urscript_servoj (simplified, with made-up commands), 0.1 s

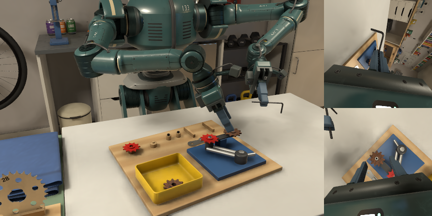R joints 76 22 -77 82 -100 66 -7, 553 14 900, 20 45 -87, 91 -42 -1, 62. L joints 104 57 -126 126 9 -40 4, 515 161 926, 80 -35 -49, 45 -19 87, 3. Torso joints 347. Base. Camera 1187 -393 1271, -87 29 -41, 32 95 -1
right: servoj([1.3299, 0.3758, -1.3460, 1.4329, -1.7421, 1.1563, -0.1303])
right: rq_move(111)
left: servoj([1.8109, 0.9935, -2.2014, 2.1959, 0.1583, -0.6923, 0.0660])
left: rq_move(248)
set_torso([0.347])
set_base([0.000, 0.000, 0.0000])

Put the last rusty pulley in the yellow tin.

right: servoj([1.3297, 0.3603, -1.3495, 1.4299, -1.7508, 1.1532, -0.1157])
left: rq_move(254)
